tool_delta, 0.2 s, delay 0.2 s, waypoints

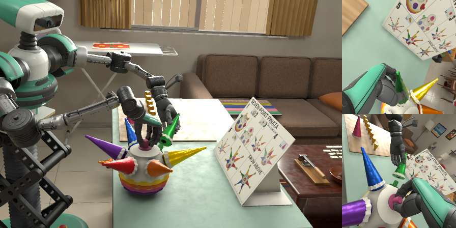R -51 613 1235, 1 100 1, 67 -1 74, 14, tips 15 32 124, 21 61 126, 4 60 126, -13 54 121, -28 56 109. L 48 616 1396, 6 24 -97, -53 -81 -24, 25, tips 16 -25 124, 21 -64 125, 4 -67 126, -13 -58 121, -27 -60 109. Base. Camera 801, 3 37 93, 100 -7 0

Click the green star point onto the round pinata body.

R500500500500500500486t500520494i499486495m500494497r500501500l500501500 L497499503500500500486t501480494i499512496m501507497r500502499l500499500 B500500500
